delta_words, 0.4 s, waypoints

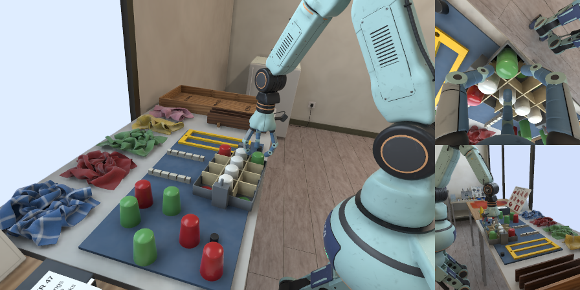R 178 427 783, 0 100 0, -7 0 -100, 53, tips 0 -34 146, 30 17 147, -29 17 146. Base. Camera 1331, 4 47 88, 100 -8 0

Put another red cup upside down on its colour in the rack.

R left 128 up 22 near 73 cw 16 open 1t500500500i500500500 B500500500
